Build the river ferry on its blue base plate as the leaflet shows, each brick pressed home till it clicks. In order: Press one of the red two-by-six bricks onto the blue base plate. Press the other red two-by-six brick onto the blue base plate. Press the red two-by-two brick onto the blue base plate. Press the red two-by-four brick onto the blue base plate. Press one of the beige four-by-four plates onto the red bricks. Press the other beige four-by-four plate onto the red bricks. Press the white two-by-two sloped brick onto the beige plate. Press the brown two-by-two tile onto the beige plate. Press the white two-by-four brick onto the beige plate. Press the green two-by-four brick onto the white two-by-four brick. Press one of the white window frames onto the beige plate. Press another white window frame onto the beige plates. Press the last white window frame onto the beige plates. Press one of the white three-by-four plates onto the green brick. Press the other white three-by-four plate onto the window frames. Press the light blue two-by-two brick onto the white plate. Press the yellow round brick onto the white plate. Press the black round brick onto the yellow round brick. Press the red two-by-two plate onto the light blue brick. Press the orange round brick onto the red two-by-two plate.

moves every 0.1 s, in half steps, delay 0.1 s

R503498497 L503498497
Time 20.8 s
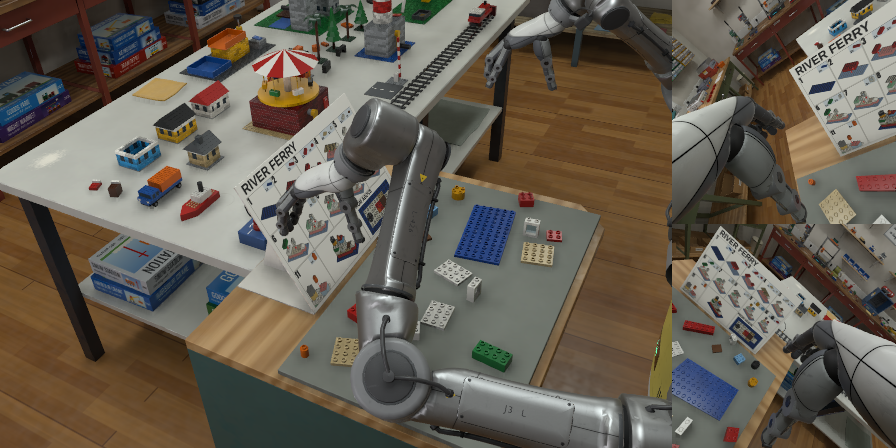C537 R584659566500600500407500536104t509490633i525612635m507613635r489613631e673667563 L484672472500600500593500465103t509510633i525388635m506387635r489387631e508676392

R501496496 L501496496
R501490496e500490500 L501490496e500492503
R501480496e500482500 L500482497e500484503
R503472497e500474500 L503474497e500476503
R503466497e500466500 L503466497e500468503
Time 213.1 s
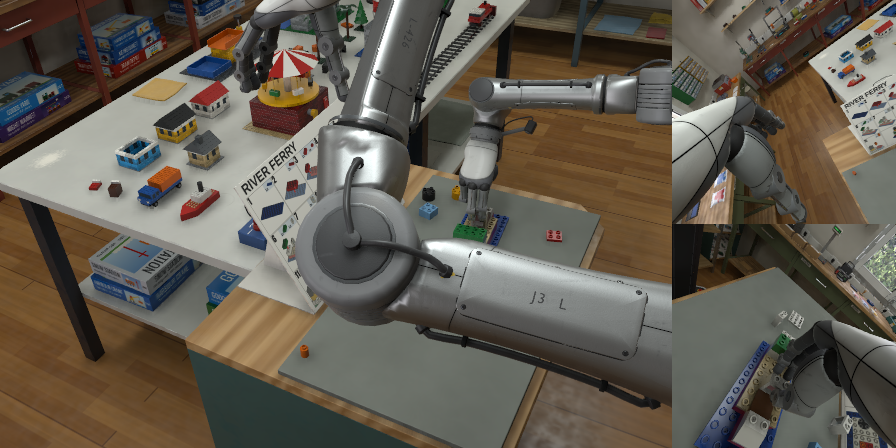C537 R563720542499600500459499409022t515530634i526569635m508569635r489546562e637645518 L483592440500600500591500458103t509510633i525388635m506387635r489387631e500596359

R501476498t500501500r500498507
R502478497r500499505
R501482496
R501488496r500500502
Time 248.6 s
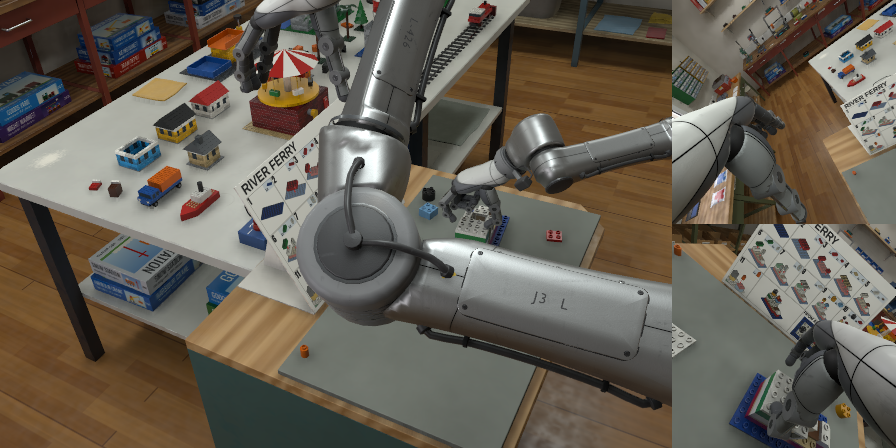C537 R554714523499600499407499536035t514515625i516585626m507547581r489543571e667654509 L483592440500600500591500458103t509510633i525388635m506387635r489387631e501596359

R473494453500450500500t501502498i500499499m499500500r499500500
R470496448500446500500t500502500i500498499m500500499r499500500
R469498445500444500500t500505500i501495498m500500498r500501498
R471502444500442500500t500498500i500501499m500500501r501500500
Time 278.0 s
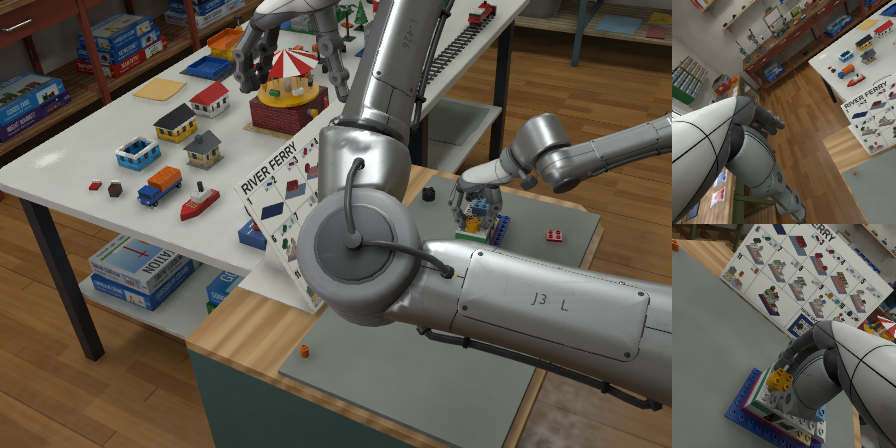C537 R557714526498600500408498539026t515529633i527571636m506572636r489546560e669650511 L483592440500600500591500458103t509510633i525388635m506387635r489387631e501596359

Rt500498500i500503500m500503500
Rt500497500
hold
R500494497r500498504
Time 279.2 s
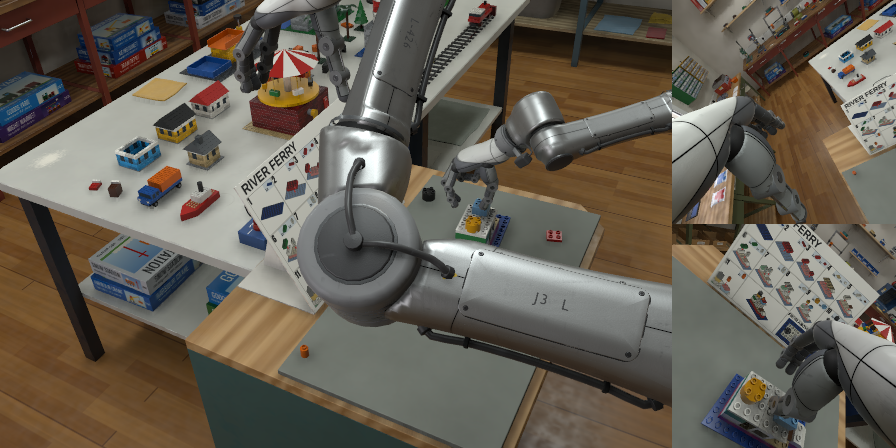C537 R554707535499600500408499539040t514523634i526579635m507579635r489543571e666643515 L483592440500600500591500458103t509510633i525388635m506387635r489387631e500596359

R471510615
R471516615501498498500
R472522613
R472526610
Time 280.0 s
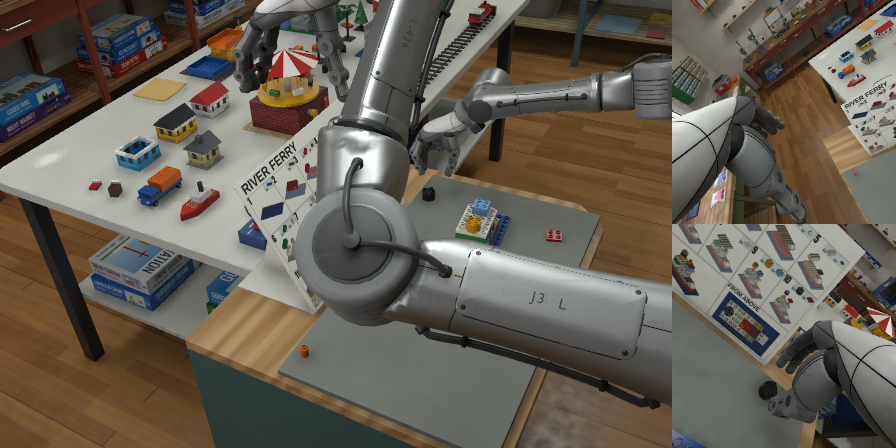C537 R543716580499600499408500538042t514522634i526580635m507580635r489543571e633642518 L483592440500600500591500458103t509510633i525388635m506387635r489387631e500596359

R499522512
R502516501
R502508497
R501502496
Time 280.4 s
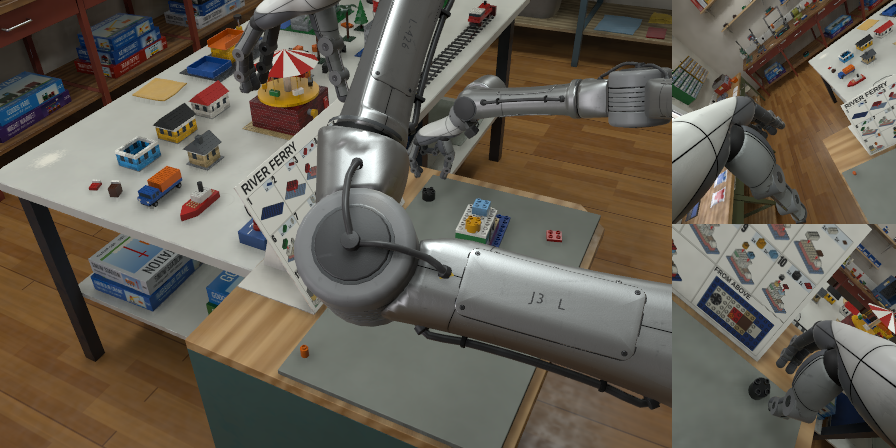C537 R541722585499600500408499538042t514522634i526580635m507580635r489543571e624644516 L483592440500600500591500458103t509510633i525388635m506387635r489387631e500596359

hold
hold
hold
hold
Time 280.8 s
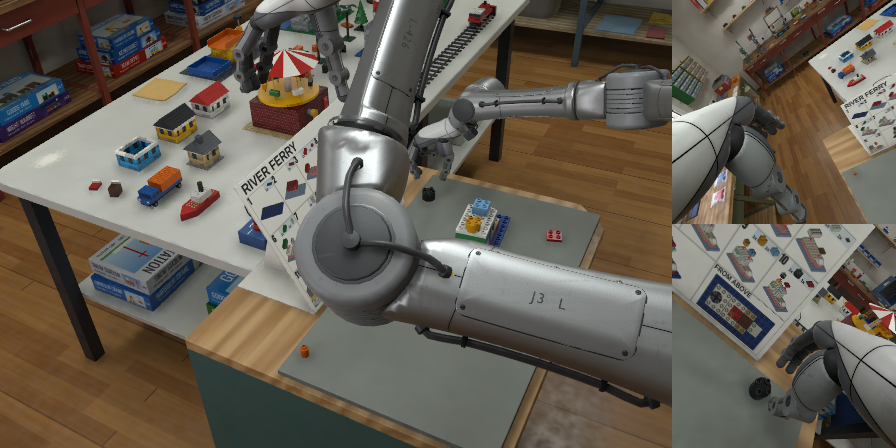C537 R541723585500600500408499538042t514522634i526580635m507580635r489543571e623644516 L483592440500600500591500458103t509510633i525388635m506387635r489387631e500596359

R505494494
R505494494
hold
hold
R499504489
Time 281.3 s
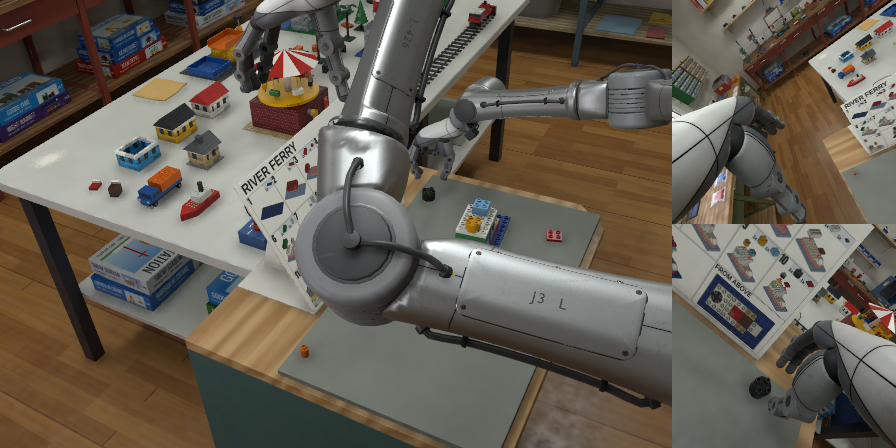C537 R542722585500600500408499538042t514522634i526580635m507580635r489543571e624644516 L483592440500600500591500458103t509510633i525388635m506387635r489387631e500596359

R497512485500502500500
R495522483
R498526486500504500500
R499526489
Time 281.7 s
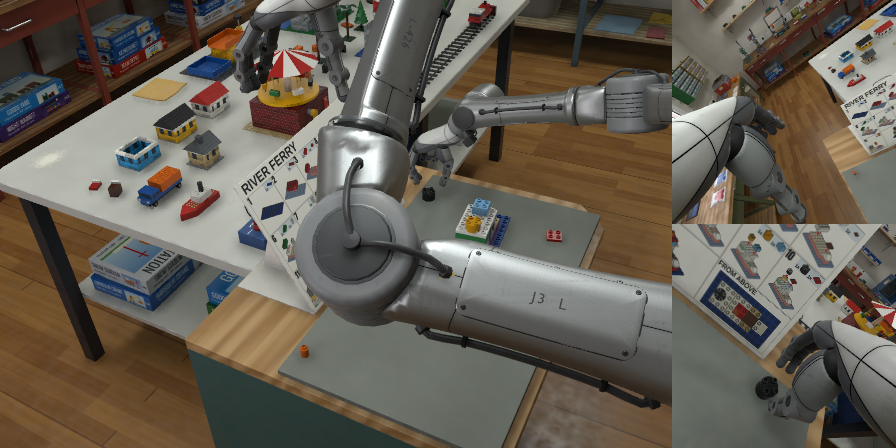C537 R541726583500600500408500539042t514522634i526580635m507580635r489543571e623646515 L483592440500600500591500458103t509510633i525388635m506387635r489387631e500596359

R501522493
R501514496
R502510494
R504504495
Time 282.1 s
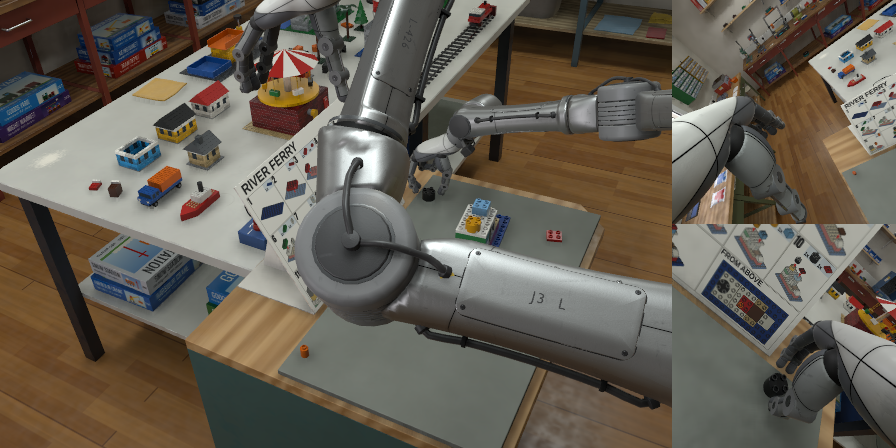C537 R540731583500600500408500540042t514522634i526580635m507580635r489543571e619649513 L483592440500600500591500458103t509510633i525388635m506387635r489387631e500596359

R503502492t500503500i500498500m500499500
R505500494t501506500i500495500m500495500
R502500494t501509500i500492500m500492500
R502498494t502510500i500490500m500489500
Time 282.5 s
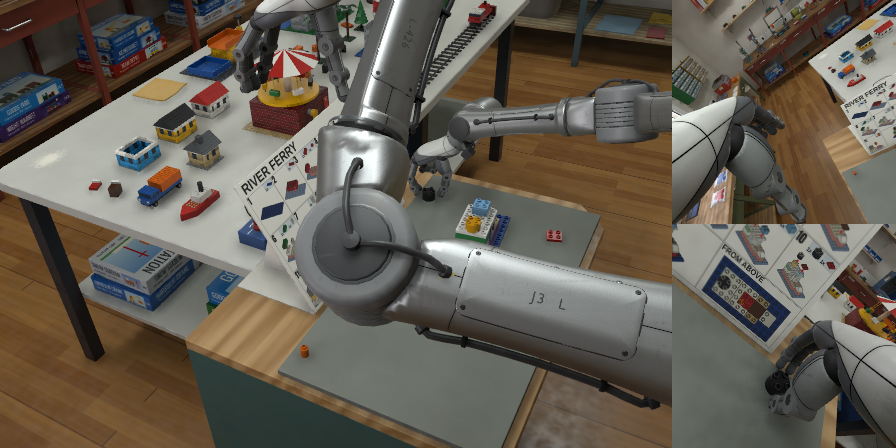C537 R541733583500600500408500540035t514526634i526577635m507577635r489543571e618649512 L483592440500600500591500458103t509510633i525388635m506387635r489387631e500596359

Rt502510500i500489500m500489500
Rt500500499i500499500m500498500
Rt501511496i499496498m499496497r500500499
Rt502523492i498491496m499492495r500500497
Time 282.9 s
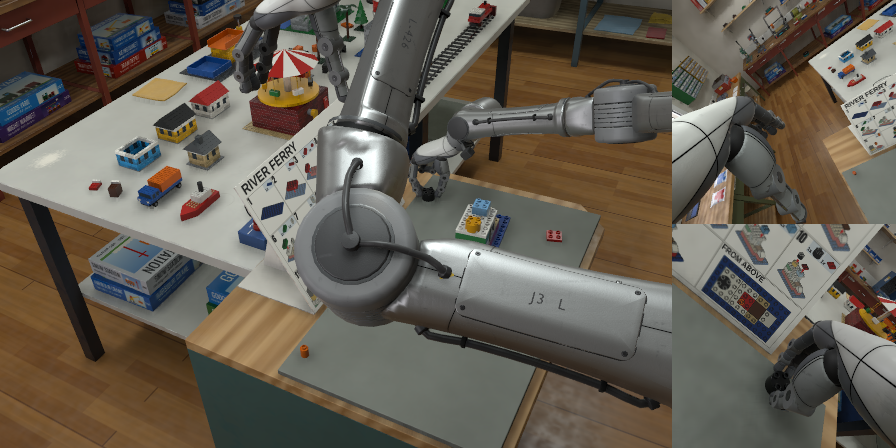C537 R540733583500600500408500540026t515528635i526571636m507571636r489543571e617649512 L483592440500600500591500458103t509510633i525388635m506387635r489387631e500596359

Rt503530489i498487495m499488494
Rt503528490r500500497
Rt503528490i498486496m499487495r500500497
Rt502527491r500500497
R501492493t502527490m500487495r500501497
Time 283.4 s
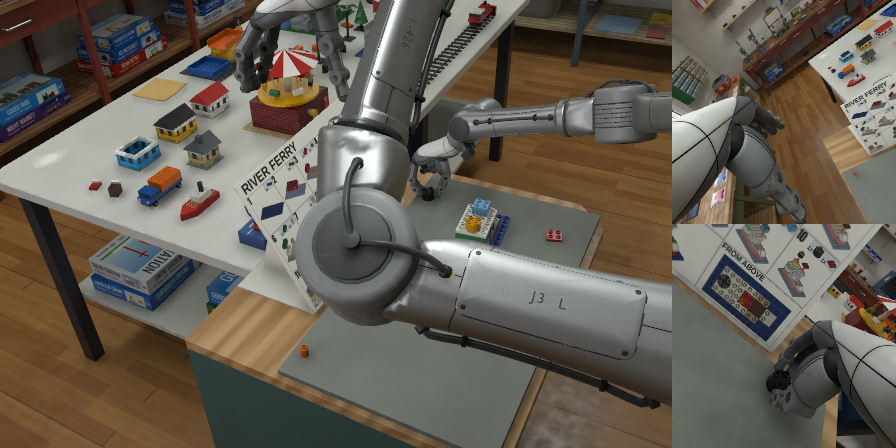C537 R540733583500600500408500540023t516532633i526571635m506571635r489543567e618649512 L483592440500600500591500458103t509510633i525388635m506387635r489387631e500596359

Rt502526490i497484495r500501497
Rt502526490r500501497
Rt502526490r500501497
Rt502526490
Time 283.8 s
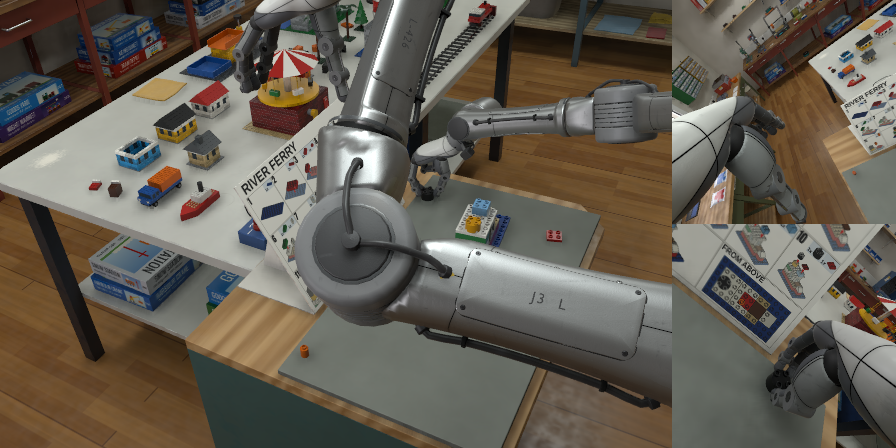C537 R540733582500600500408500540023t516532633i527572635m507571635r489544563e618649512 L483592440500600500591500458103t509510633i525388635m506387635r489387631e500596359

R503490492t502526490r500501498
R503480492t502526491r500502499
R505466491t502526491
R507454485500502500500t502526490e539482518
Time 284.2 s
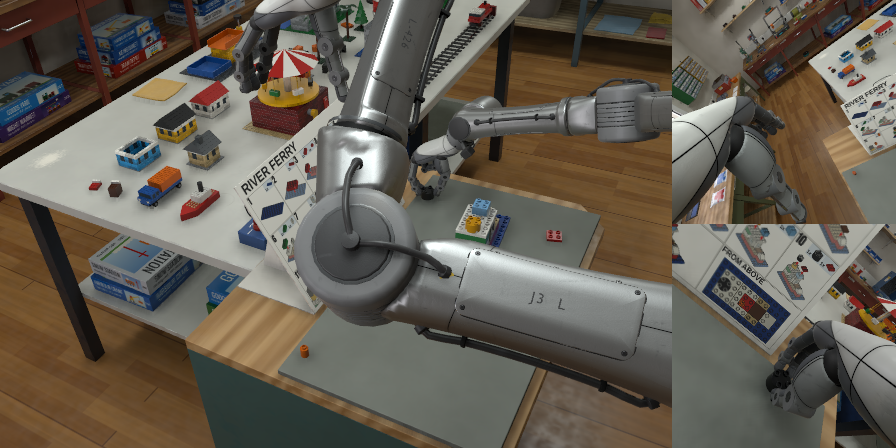C537 R540732582500600500408500540023t516532633i527572635m507571635r489546560e620649513 L483592440500600500591500458103t509510633i525388635m506387635r489387631e500596359

R512444469500508500500t502526490
R518438445500514500500t502527490
R523434422500520500500t502526490
R527436404499524502500t502526490
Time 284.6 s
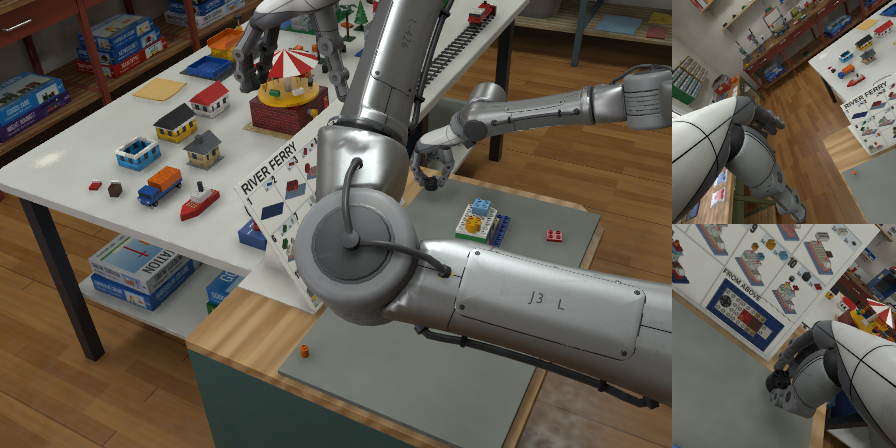C537 R542721577500600500411500545023t516532633i527571635m507571635r489547560e635645517 L483592440500600500591500458103t509510633i525388635m506387635r489387631e500596359

R530442394499528502500t502526490
R532450388499528502500t502526490
R532458385498530499500t502526490
R532464385498530499500t502526490
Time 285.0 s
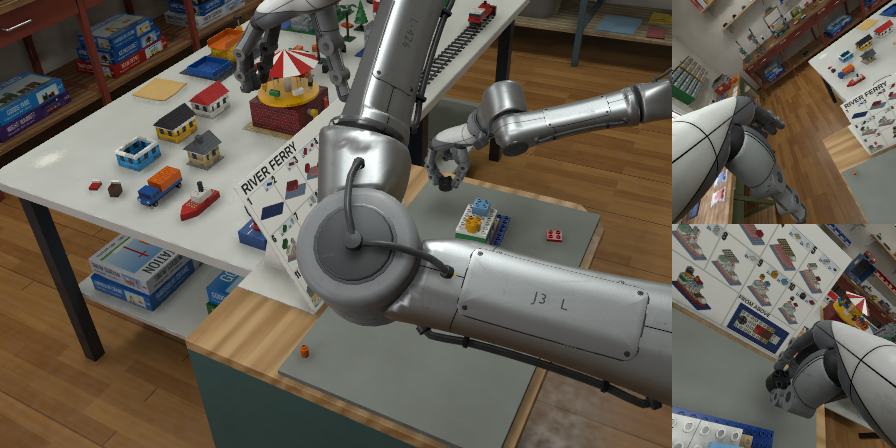C537 R548709556499600501421499561023t516532633i527571635m507571635r489547560e654644517 L483592440500600500591500458103t509510633i525388635m506387635r489387631e500596359

R531472392498530499500t502526490
R530482401498526499500t501526491
R525490420498522499500t501526491
R516500441498516499500t501526491
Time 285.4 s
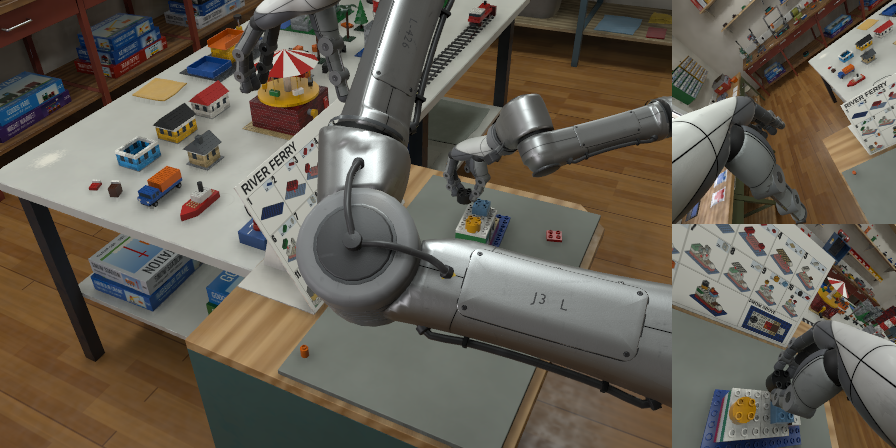C537 R554703534499600501435498576023t516532633i527571635m507571635r489547560e661649514 L483592440500600500591500458103t509510633i525388635m506387635r489387631e501596359

R511506463t501526490
R506512479498504499500t501527490
R503510492t501527490
R501506496t501527491
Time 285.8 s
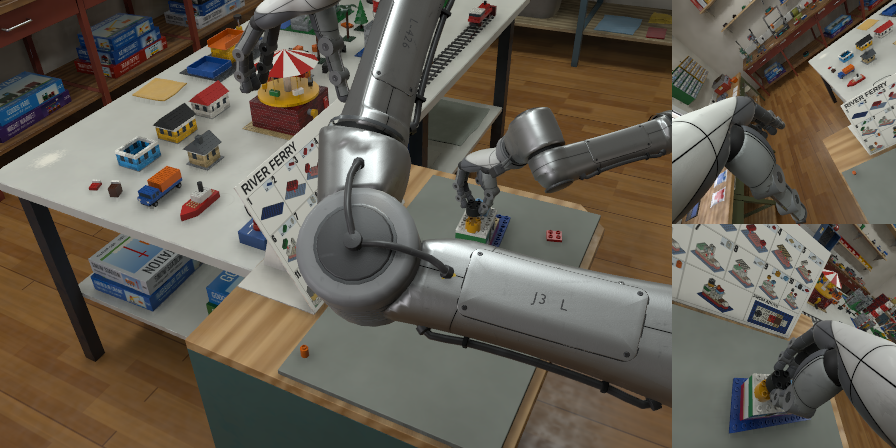C537 R557704526499600501442499581023t516532633i527571635m507571635r489547560e662653511 L483592440500600500591500458103t509510633i525388635m506387635r489387631e501596359

R501500496500500497500t501526491
Rt501526491
Rt501527490
Rt501527490
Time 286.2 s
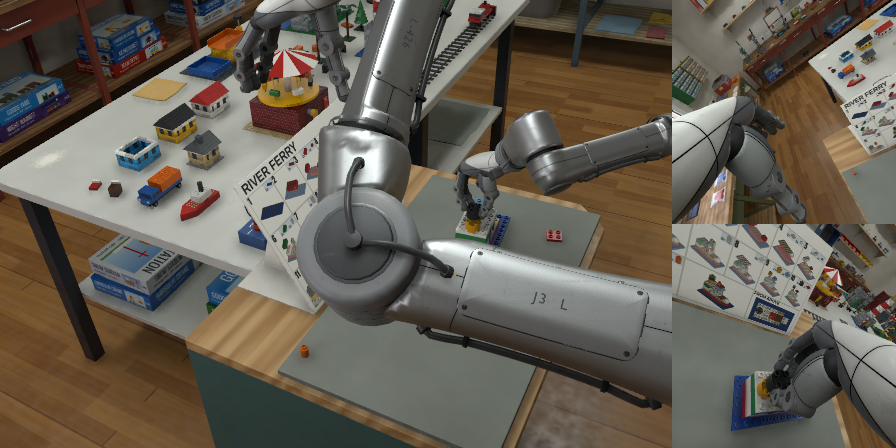C537 R557705525500600500442500581023t516532634i527571635m507571635r489547560e661654511 L483592440500600500591500458103t509510633i525388635m506387635r489387631e501596359

Rt501527491
Rt501527491
R500498500t501527491
R499500502t501527491
R500500500t501527490m500488496
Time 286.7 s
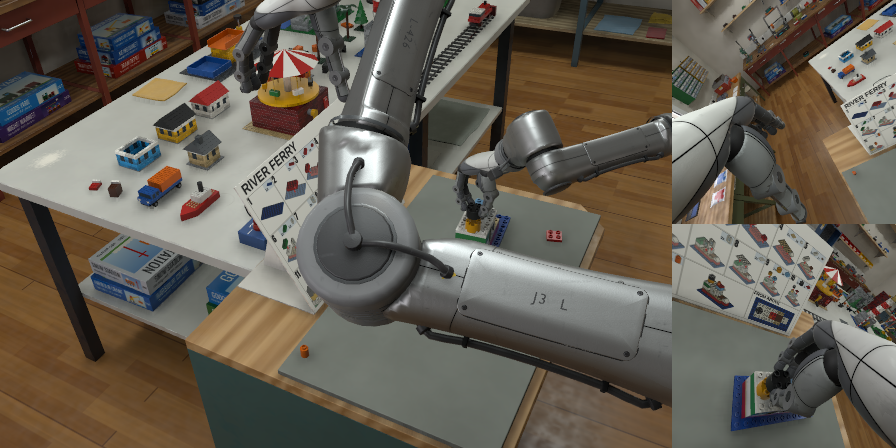C537 R557706526500600500442500581023t515532634i527571635m507571635r489547560e661654511 L483592440500600500591500458103t509510633i525388635m506387635r489387631e501596359

Rt501527490
Rt501527490
Rt501527490
R502500497500502503500t501527490
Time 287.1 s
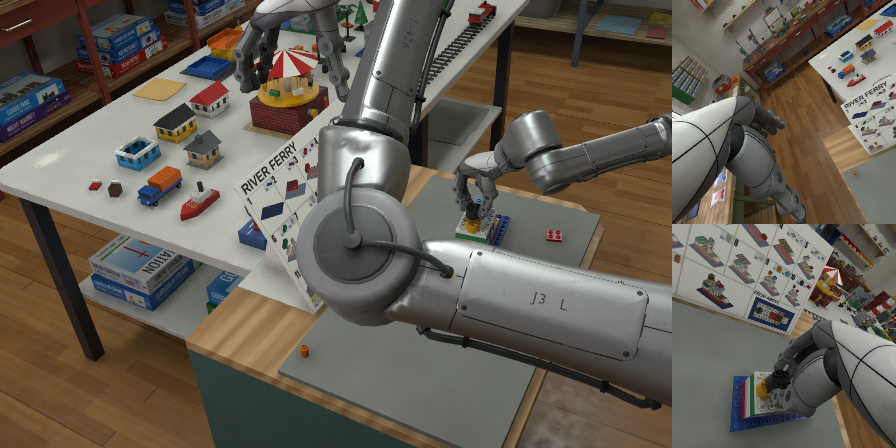C537 R557706526500600500442500581023t516532634i527571635m507571635r489547560e661654511 L483592440500600500591500458103t509510633i525388635m506387635r489387631e501596359

R502504494t501526490
R502506494500502503500t501526490i496484495
R502506497t501526490
R502504497t501526490
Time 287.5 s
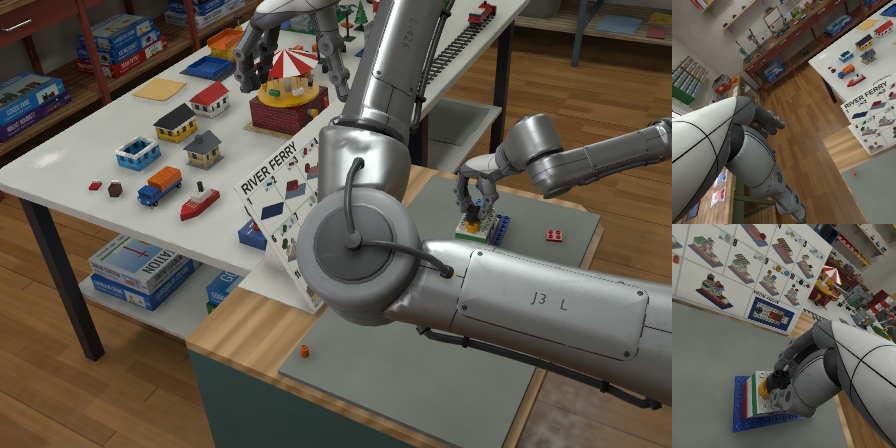C537 R557707526499600500443499582023t516532634i526571635m507571635r489547560e662655510 L483592440500600500591500458103t509510633i525388635m506387635r489387631e501596359

R502502497t501526490
R502502497t501526491m500488495
R501504498t501526491
R501506498t501526491
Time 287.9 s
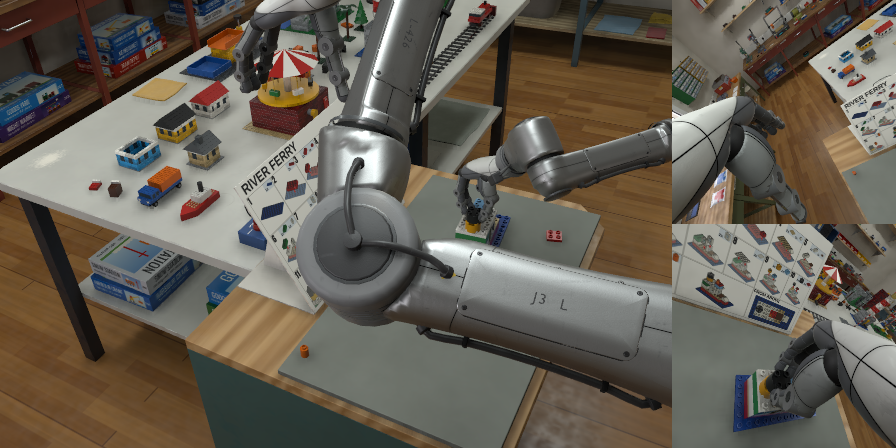C537 R557708526499600500443499582023t516532634i525572635m507571635r489547560e662656510 L483592440500600500591500458103t509510633i525388635m506387635r489387631e501596359

R502508497t500526490
R504512498t500527491
R506518499t500527491
Rt500527491
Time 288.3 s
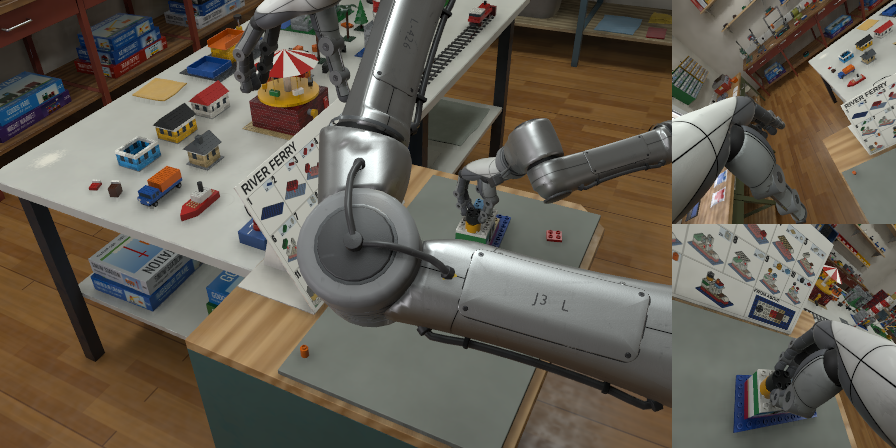C537 R557709526498600501443499582023t515532634i525571635m507571635r489547560e662656509 L483592440500600500591500458103t509510633i525388635m506387635r489387631e501596359

Rt500527490
R504512498t500527490
Rt500527490i498484495
Rt500524492i498486496m500490497
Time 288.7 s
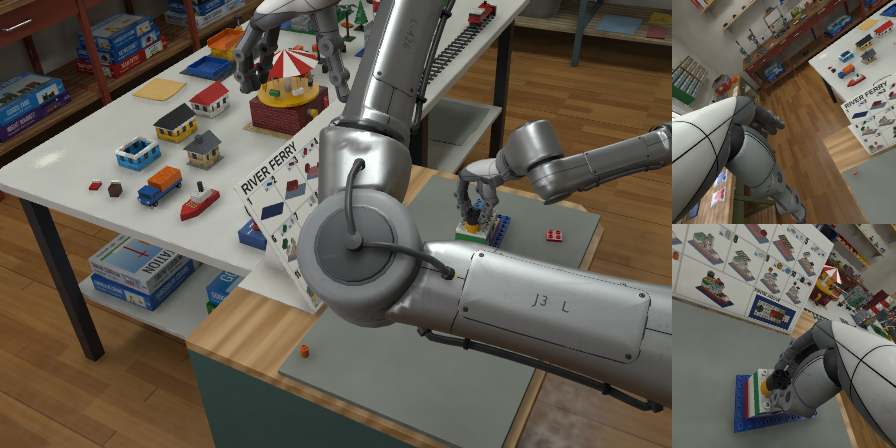C537 R557709526498600501443498582023t515532634i525571635m507571634r489547560e662657509 L483592440500600500591500458103t509510633i525388635m506387635r489387631e501596359

R504508498t500511497i499493498m500495498
R502504497t500499500i499500500m499500500
R502500497500500500500i499501500m500501500
R502496497502500501500
Rt500500499i500501500m501501500
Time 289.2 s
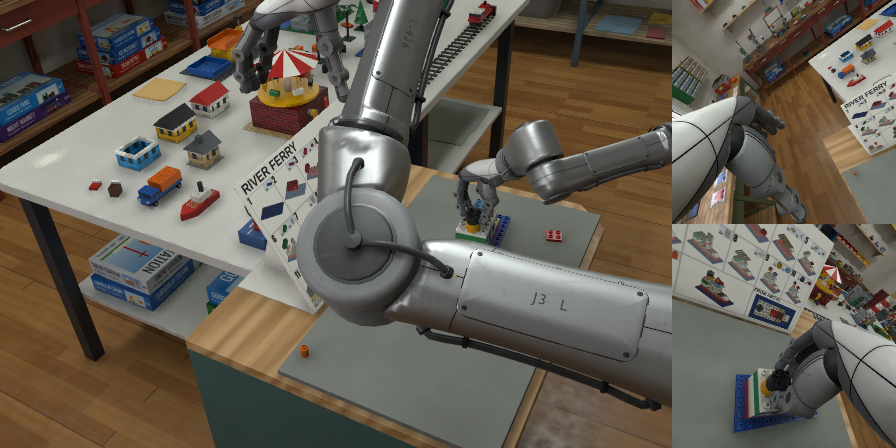C537 R557710526498600501443498582027t515529634i526573635m507572635r489547560e662657509 L483592440500600500591500458103t509510633i525388635m506387635r489387631e501596359

R501494496t500499500i500501500m500502500
Rt500498500i500502500m500503500
Rm500502500
hold
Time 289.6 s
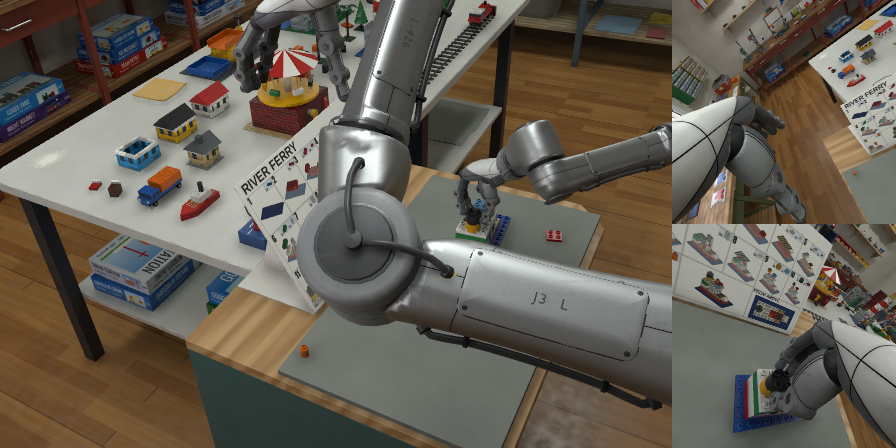C537 R557709526498600501443498582030t515528634i526575636m507574635r489547560e663657509 L483592440500600500591500458103t509510633i525388635m506387635r489387631e501596359

R501492498t500499500r500498503
R501484498t500499500r500499505
R501474498r500499506
R501470496t500499501m500501501r500499506
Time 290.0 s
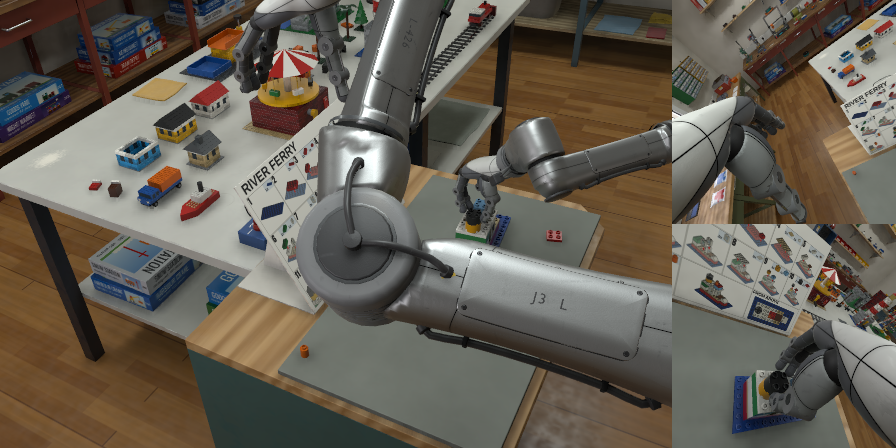C537 R557707526498600501443498582032t515527634i526576635m507575635r489545564e663656509 L483592440500600500591500458103t509510633i525388635m506387635r489387631e501596359

R501472496r500499505
R500480497r500498504
R501488498
hold
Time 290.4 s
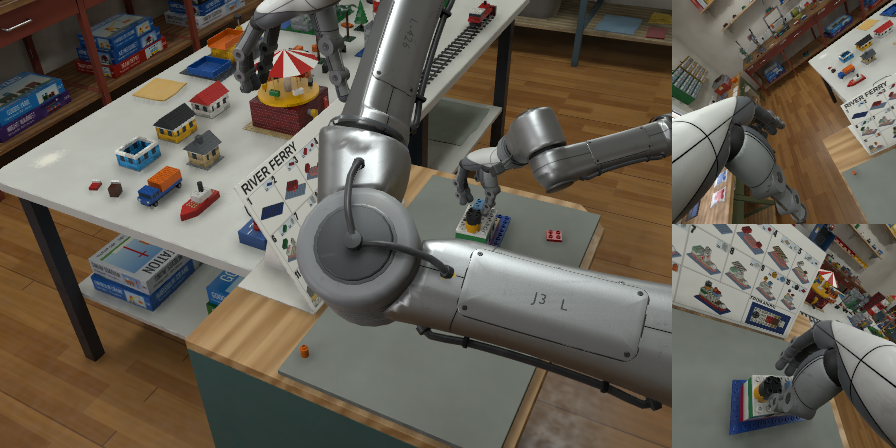C537 R557703526498600501443498582033t514526635i526576635m507576636r489544570e662654511 L483592440500600500591500458103t509510633i525388635m506387635r489387631e501596359

R502496497r500500501
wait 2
Rt500498500i500503501m499498499
Rt498489501i498513502m498486490
Rt496476501i495526501m498476473
Rt495473500i495530499m500474454
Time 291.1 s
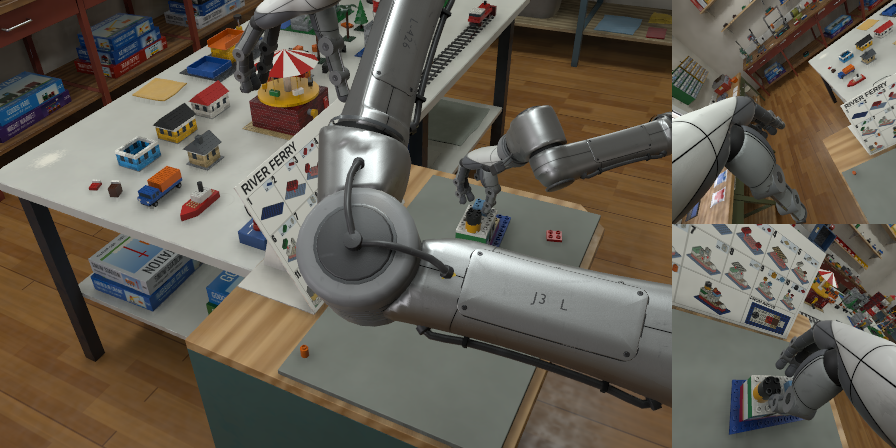C537 R557702526498600501443498582036t514523635i525580637m506572633r489543571e662654511 L483592440500600500591500458103t509510633i525388635m506387635r489387631e501596359

Rt496475498m499486462
Rt498485497i497512497m501496475
Ri495504498m502498492
Rm501500494
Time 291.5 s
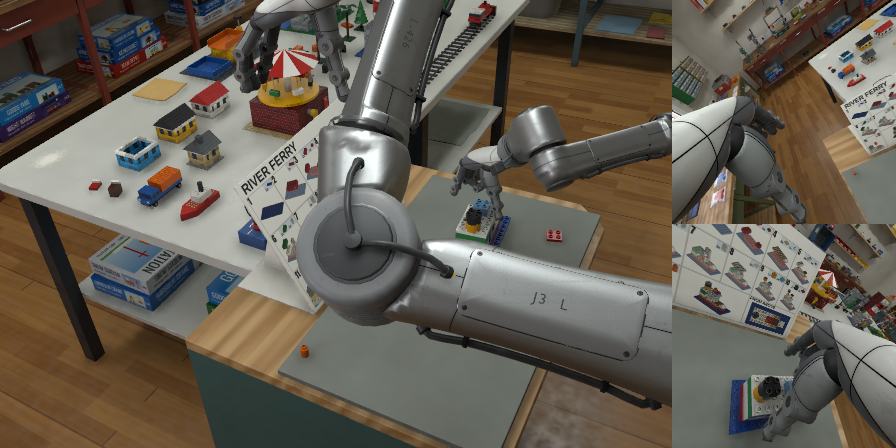C537 R557702526498600501443498582069t509493634i520609636m506547586r489543571e662654511 L483592440500600500591500458103t509510633i525388635m506387635r489387631e501596359

Rt500502501i497501500
R508498499500496500500t501506501i499498500
R516498502500492500500t502510501i500494500
R529500508500488500500t502510500i500491500e532470508
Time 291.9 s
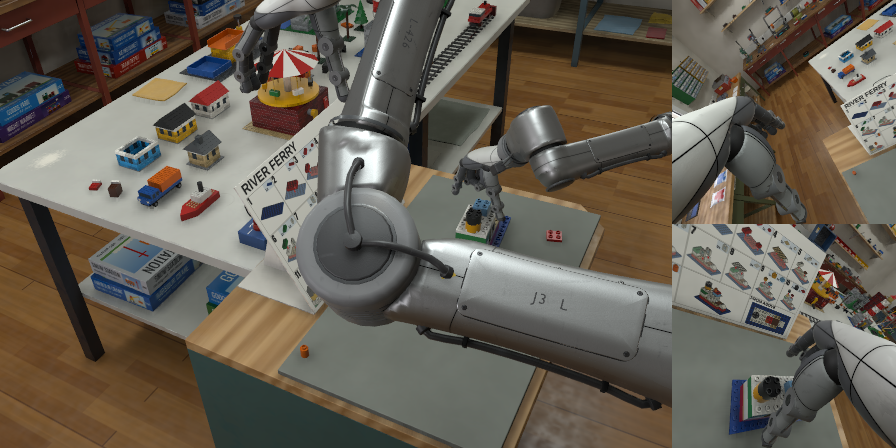C537 R557702526498600501442498582070t509492633i516609635m507547580r489543571e663653511 L483592440500600500591500458103t509510633i525388635m506387635r489387631e501596359

R541502512500484500500i500490500
R562506518500476500500t501504499i500490498
R580512525500466500500t501506499i500489494
R596516530500460500500t502509496i500489491
